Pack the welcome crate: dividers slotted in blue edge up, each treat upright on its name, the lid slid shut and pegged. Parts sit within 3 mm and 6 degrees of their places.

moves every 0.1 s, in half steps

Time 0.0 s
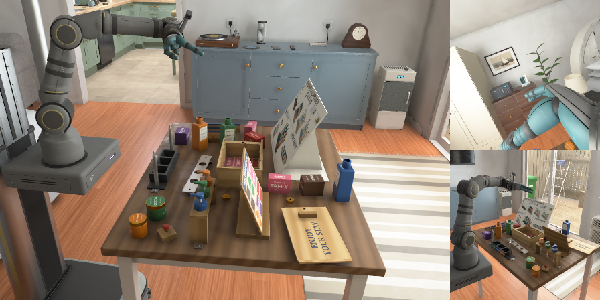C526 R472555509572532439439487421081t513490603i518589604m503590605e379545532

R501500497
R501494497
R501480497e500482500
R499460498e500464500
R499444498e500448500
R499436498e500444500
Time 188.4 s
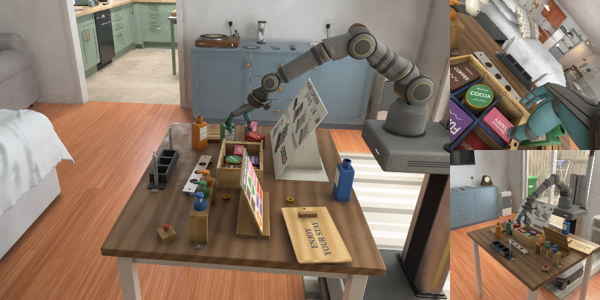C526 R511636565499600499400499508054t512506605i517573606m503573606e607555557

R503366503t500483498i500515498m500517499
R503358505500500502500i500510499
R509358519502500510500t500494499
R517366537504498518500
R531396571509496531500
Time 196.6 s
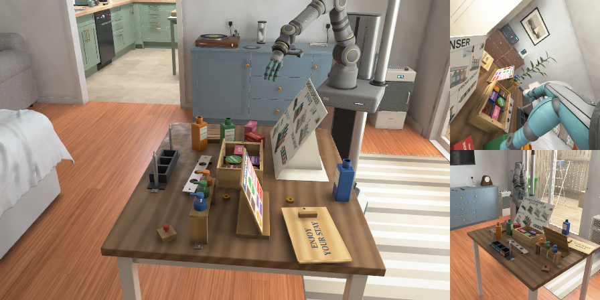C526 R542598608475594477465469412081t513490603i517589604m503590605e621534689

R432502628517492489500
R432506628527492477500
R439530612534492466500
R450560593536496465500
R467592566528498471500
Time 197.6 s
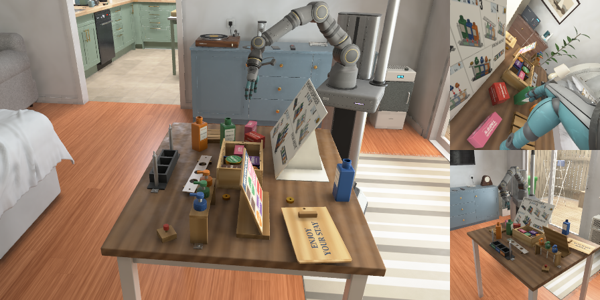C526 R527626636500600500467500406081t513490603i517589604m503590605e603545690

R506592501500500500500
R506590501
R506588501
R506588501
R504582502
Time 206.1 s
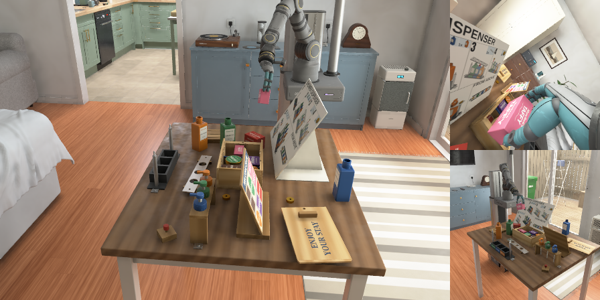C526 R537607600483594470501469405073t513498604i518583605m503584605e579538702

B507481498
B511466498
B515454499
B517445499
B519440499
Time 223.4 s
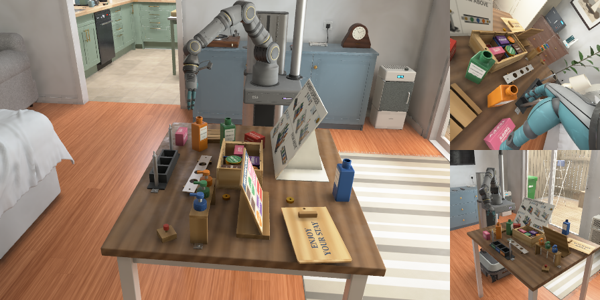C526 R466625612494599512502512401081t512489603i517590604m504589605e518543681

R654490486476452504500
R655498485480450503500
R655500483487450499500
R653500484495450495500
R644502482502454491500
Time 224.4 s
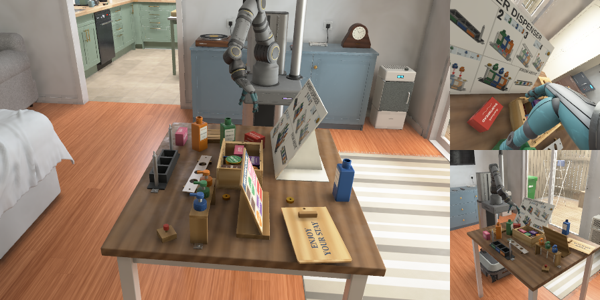C526 R523629605498600498560500420081t512489603i517590604m504589605e528537684

R546600494503486495500
R528604497501492498500
R512592499
R506574498500498500500
R500546500
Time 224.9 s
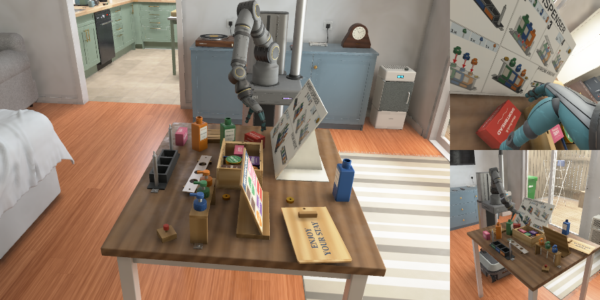C526 R529648604500600500565500424081t512489603i517590604m504589605e521545675

hold
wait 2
R500500500
hold
hold
R499514498
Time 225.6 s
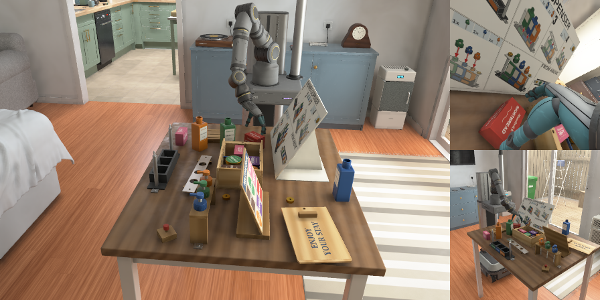C526 R529651604500600500565500424081t512489603i517590604m504589605e520547674

R499528498
R497540497
R498542499
R500530500
R500516500
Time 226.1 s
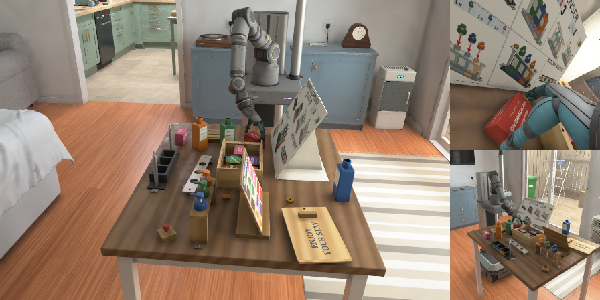C526 R529658604500600500565500424081t512489603i517590604m504589605e516551672

hold
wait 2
Rt500505501i500490501m500495500
hold
Rt500504501i500492501m500495500
Rt500507500i500498500m500495500
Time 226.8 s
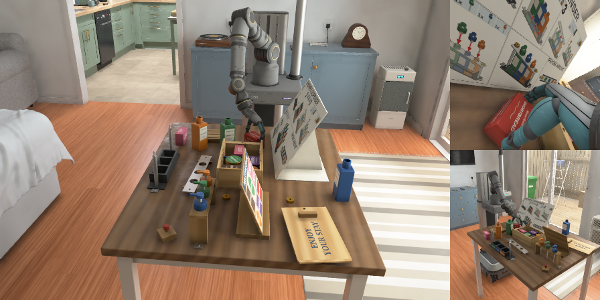C526 R529659604500600500565500424076t513494604i517580605m504584605e516552671

Rm500495500
Rt500501500m500495500
Rt500502501i500497501m500499500
Rt500507501i500494501m500499500
Rt500514501i500493501m500498500
Rt500515501i500492501m500497500
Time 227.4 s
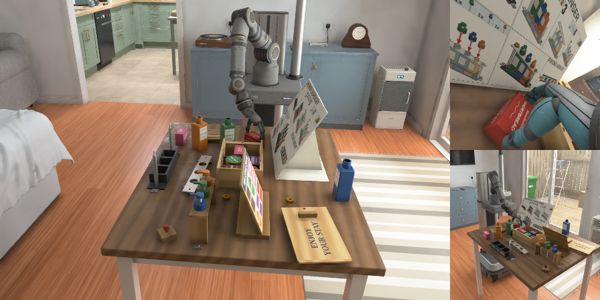C526 R529659604500600500565500424070t512497604i517580605m504581605e516552671

Ri500491501m500496500
hold
Rt501512501
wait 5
R500472500t501511501i500492500
R500442500t501510501m500497500
R499402496500502500500i500493500
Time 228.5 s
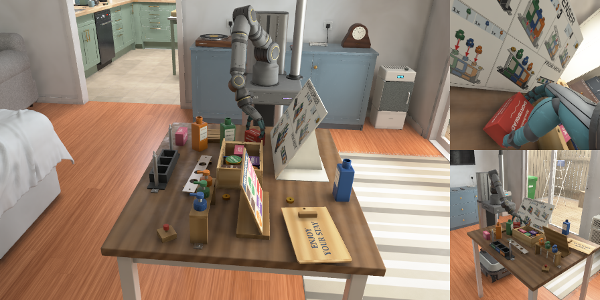C526 R529653604500600500565500424070t513498604i518580605m504581605e517549673

R497376490502506499500t500509501i500493501
R496366468506518498500
R493372442508532500500m500498500
R489408412510548499500i500494501
R487448390511560501500t500509501
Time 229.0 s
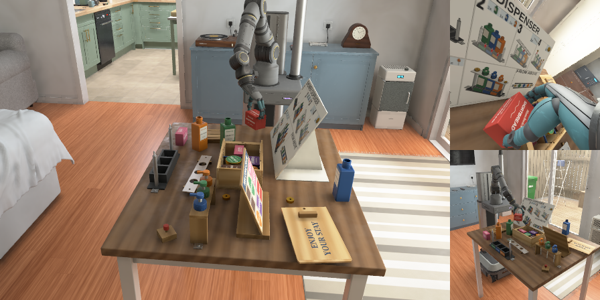C526 R528630594500600504550504413070t513498604i518580605m504581605e529540677

R483480376507568502500
R484496372501572504500t500508501
R485506374493572504500
R487518383487568506500
R490534409486552504500
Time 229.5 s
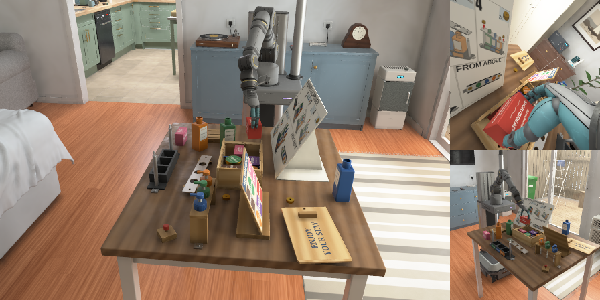C526 R524630569501600504503504400071t513497604i518580605m504581605e538549664

R492548440490536503500
R494540471
hold
R499508496
hold
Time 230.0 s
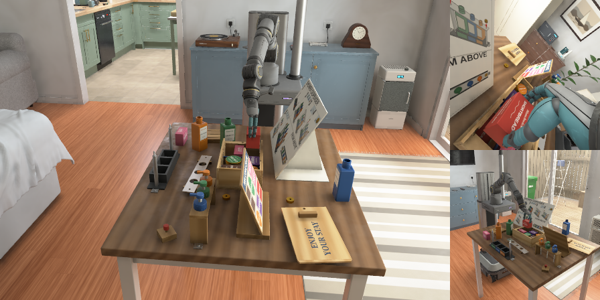C526 R524636563500600500492500400071t513497604i518580605m504581605e542555658

R498500501498500501500
R498500501
hold
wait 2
R496502499
R493504498499502498500
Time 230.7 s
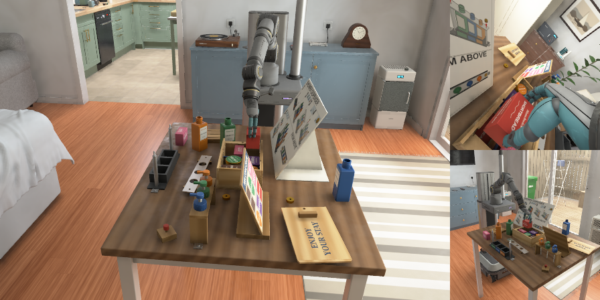C526 R524636563500600500492500400071t513497604i518580605m504581605e542555658

R493512498
R496520499
R498526499
R500526500
R501524502
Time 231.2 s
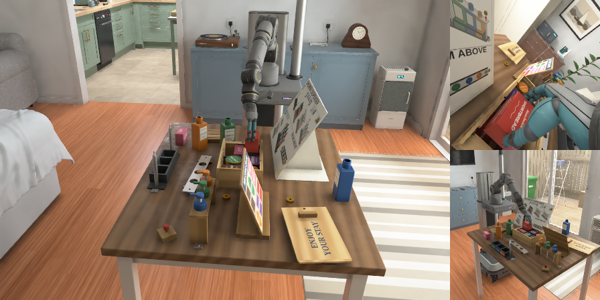C526 R523640563501600500491500400071t513497604i518580605m504581605e540557656

R503522503
R503520505
R503520503
R502520501
R500520500
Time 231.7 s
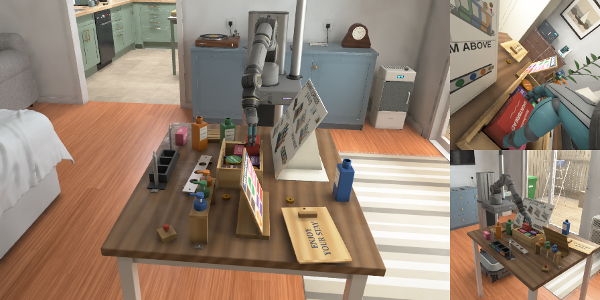C526 R523645564501600500491500400071t513497604i518580605m504581605e540559656

R500526500500504500500
R498532501500508500500
R498534501500510500500
R498528501500508500500
R498518501
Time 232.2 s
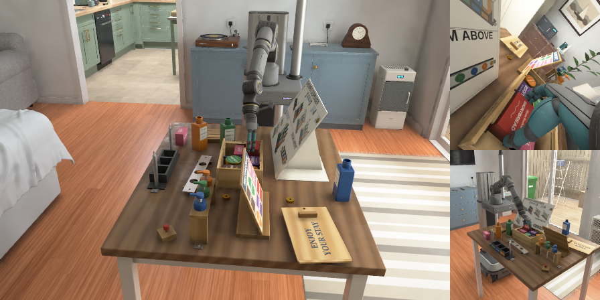C526 R523651564501600500487500401071t512497604i518580605m504581605e540562654

hold
R500502500500502500500
hold
hold
hold
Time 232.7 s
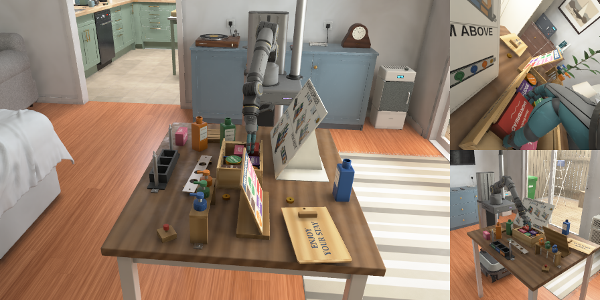C526 R523652564501600500485500401071t512497604i518580605m504581605e541562653

Rt500501501i500500501m500504500
Ri500499501
Rt500501501m500504500
Rt499500500i500501500
R498500501t500497499m499500500
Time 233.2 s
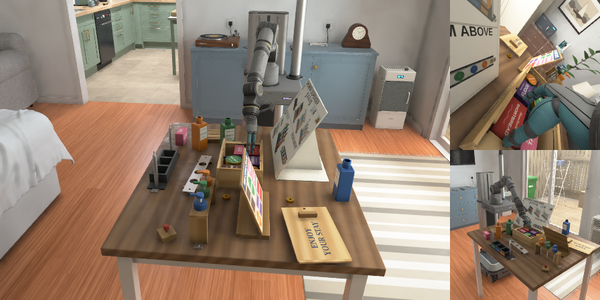C526 R523652563501600500485500401074t512497605i518581606m504585605e541562653

Ri500503499m500499500
hold
hold
hold
R500476500
R500454500
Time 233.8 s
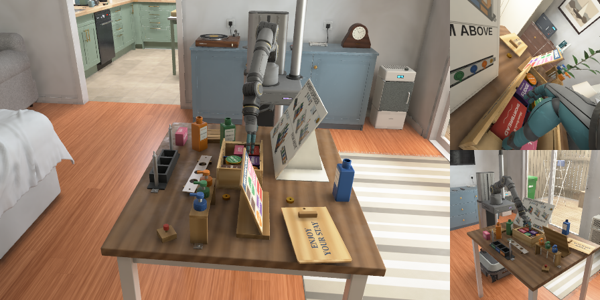C526 R523652563501600500485500401077t512494604i518583605m504584605e541562653

R500438500
R498440501
R498458501
hold
hold
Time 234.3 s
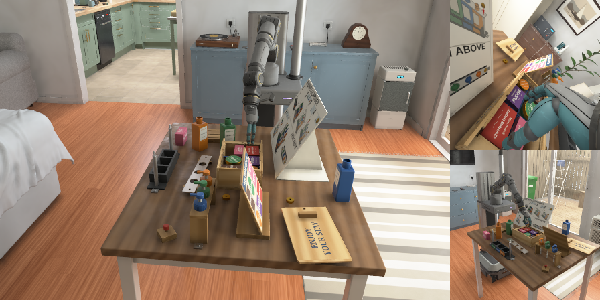C526 R523642563501600500485500401077t512494604i518583605m504584605e543557656

hold
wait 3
R496472501t501496499i500505499m500504500
R489442507t501495499i500506499m500505500
R468412521498500501500
R443400540496500501500
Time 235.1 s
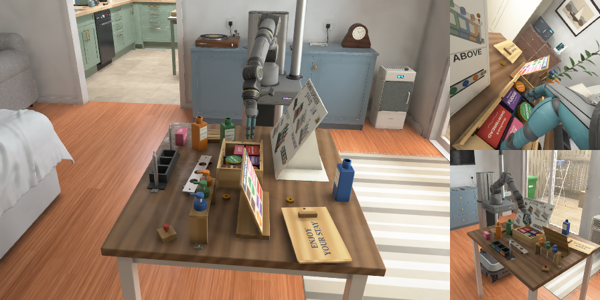C526 R522635564501600499485499401081t513490603i518589604m504589605e543554659

R412416559495500503500
R392440575493500504500e453446562
R378468585493498504500e440458562
R369486589493498504500
R365496592
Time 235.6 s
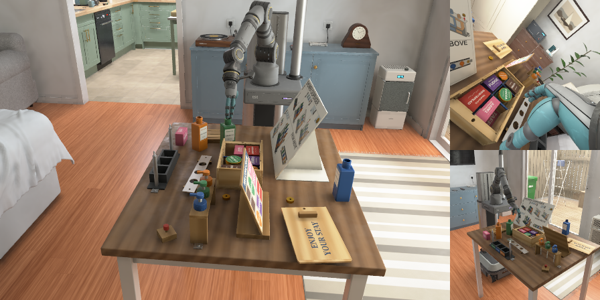C526 R501623579498600494486494401081t513489603i518589604m504589605e533543671

R363500593497500503500
R363500593500500500500
R363500591502500499500
R370500585506500498500
R379506580508500498500
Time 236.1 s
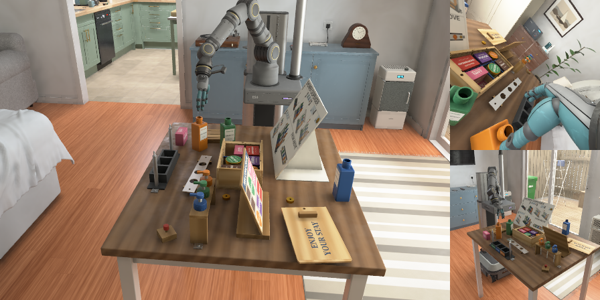C526 R473623598497600494486494401081t513489603i518589604m504589605e520542680

R391520573507500496500
R400536566507500496500
R416562556507500496500
R431584545506500498500
R454602531
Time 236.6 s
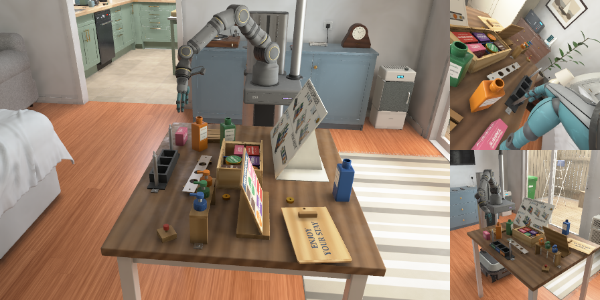C526 R454632611500600499486499401081t513489603i518589604m504589605e509549682

R472608518
R488598507
R497580503
R498550501
hold
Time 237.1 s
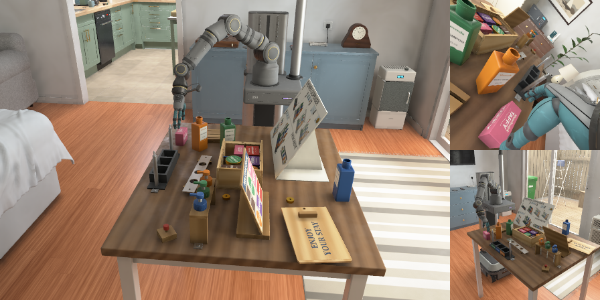C526 R450650614500600500486500401081t513489603i518589604m504589605e501559681

R500506500
hold
hold
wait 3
R500514500
R500528500
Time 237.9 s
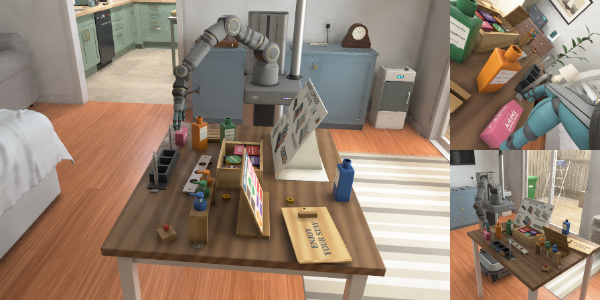C526 R450651614500600500486500401081t513489603i518589604m504589605e500559681

R500540500
R500540500
R502530499
R502516499
hold
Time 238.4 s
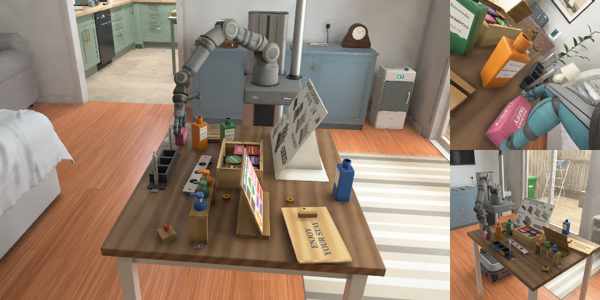C526 R450658614500600500486500401081t513489603i518589604m504589605e498563681

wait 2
Rt500510501i500492501m500495500
Ri500491501
Rt500509501i500492501m500495500
Rt500501500i500499500m500495500
Rm500495500
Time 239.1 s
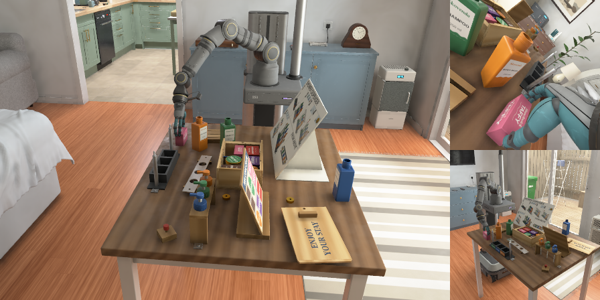C526 R450658614500600500486500401074t513496604i518583605m504583605e498564681

Rt500504500i500497500m500499500
Rt500509501i499494501
Rt500513501i499492501m500498500
Rt500514501i499490501m500496500
hold
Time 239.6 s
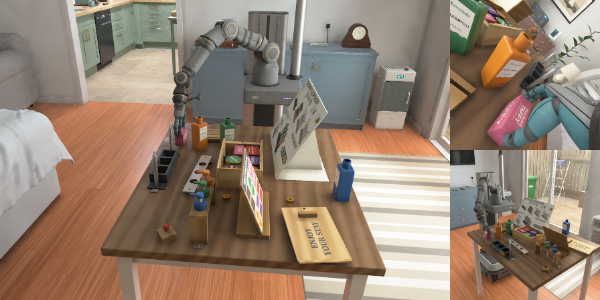C526 R450658614500600500486500401072t513498604i518582605m504583605e498564681

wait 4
R500472500
R500444500t500511501i500492501
R500406500
R502382499t500510501i500493501e546440500
R503362497m500497500e553436504
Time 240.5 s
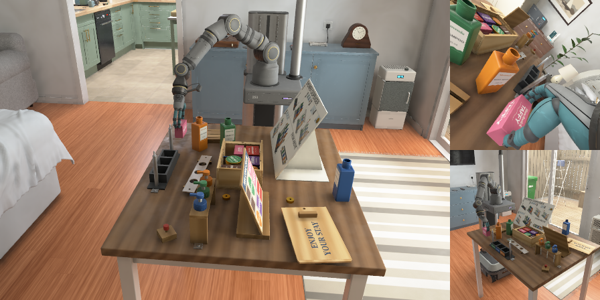C526 R450646614500600499486499401072t513498604i518582605m504583605e502557681

R508352492498500501500
R523352479495500503500t500510501
R542362464488498507500
R571394440478498512500
R594428419469496517500
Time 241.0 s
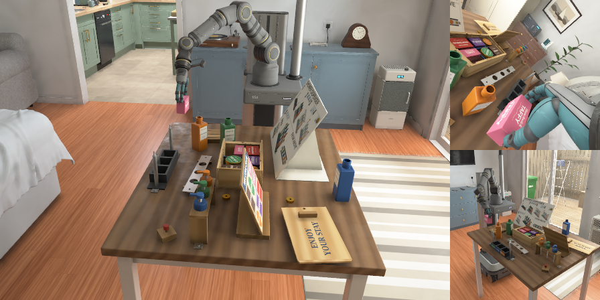C526 R456618609496600494487493401072t512497604i518582605m504583605e514544684

R613464403469496517500t500509501i500494501m500498500
R619484396475496515500
R622496391489496507500
R621498389502496501500m500498501
R617502390514496492500
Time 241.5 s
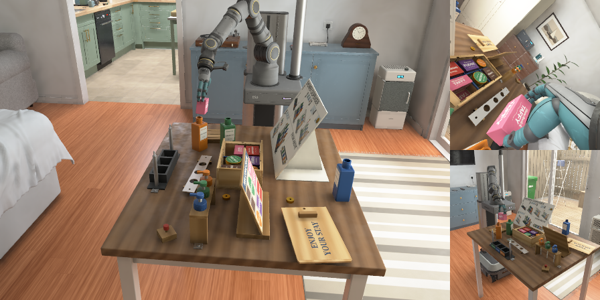C526 R479614587488597480491479403073t512497604i518582605m504583605e522540682

R609506396522498488500
R595526408525498485500
R580550420525498487500
R562580440522498488500
R544598457514500492500
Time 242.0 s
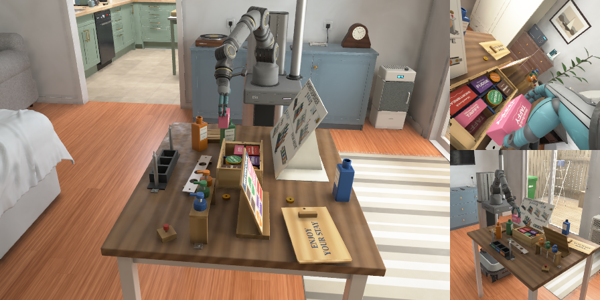C526 R498621569498600496492496400073t512497604i518582605m504583606e531551664

R526598474509500495500
R513582486
R505554495
hold
hold
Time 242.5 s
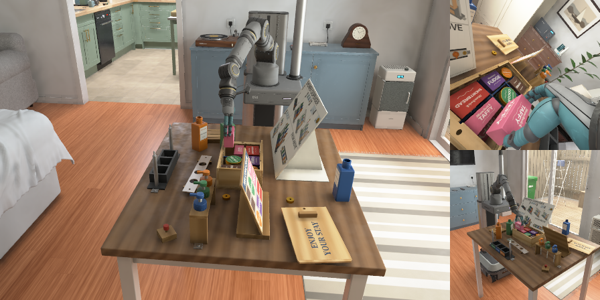C526 R502636565500600500492500400073t512497604i518582605m504583606e530559658

hold
hold
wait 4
R502500499499500502500
R504504499497502505500
R504512499
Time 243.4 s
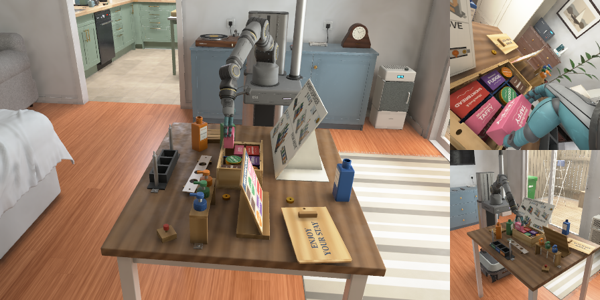C526 R502637565498600499491499400073t512497604i518582605m504583606e531559658

R504518499
R500522500
R500524500
R499518502
R499512502
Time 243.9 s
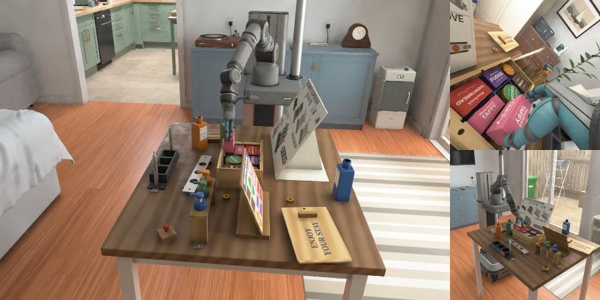C526 R502641565497600499491498400073t512497604i518582605m504583606e530560657

hold
hold
hold
R499502502
R499506502
R497510505
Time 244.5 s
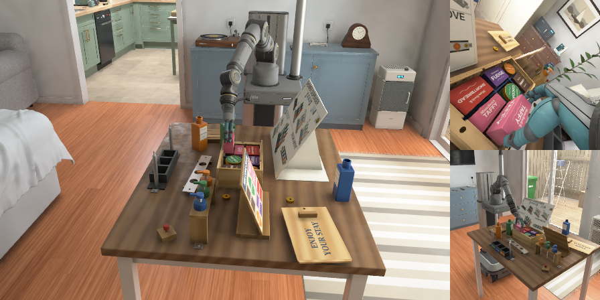C526 R502642566497600499491498400073t512497604i518582605m504583606e530560657

R499510504t501509501i500493501
R499510504
R501508504
R501506502
hold
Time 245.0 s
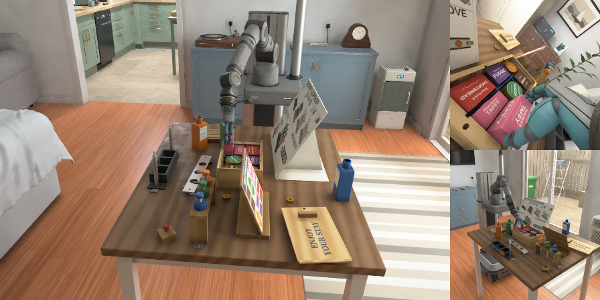C526 R502644566497600499491498400073t513497604i518582605m504583606e529561657

hold
hold
R498504501
R500510500
R500520500
R500526500
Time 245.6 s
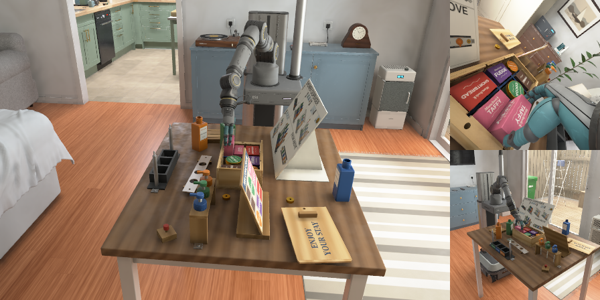C526 R502646566497600499491498400073t513497604i518582605m504583606e529561657

R500530500
R500528500
R500526500
R500520500
R498512499
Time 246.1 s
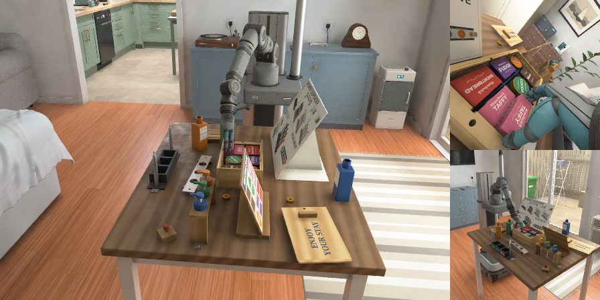C526 R502652566497600499491498400073t513497604i518582605m504583606e528565655

R500506500
hold
hold
hold
Rt499498500i500498501m500503500
Rt499500501
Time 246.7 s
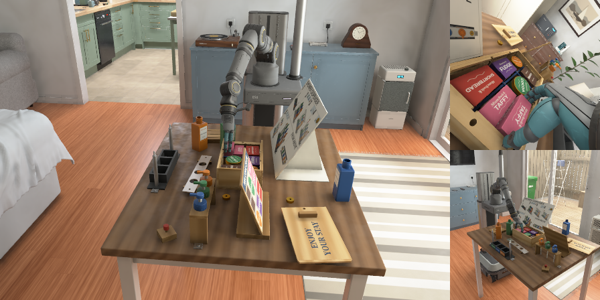C526 R502653566497600499491498400075t512496604i518582605m504584606e527565655

Rm500504500
Rt500500501i499498501m500501500
Rt500499500i499499501
Ri500501500m500499500
Ri500504499
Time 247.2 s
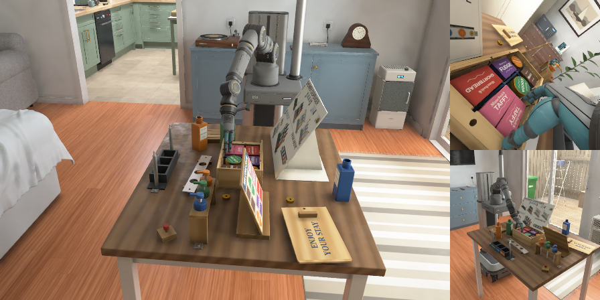C526 R502652566497600499491498400077t512494605i518582606m504586606e527565655

Ri501503499
Rt500499499i500503499
hold
Ri500501500
Rt500501500
Rt500502501i500499501
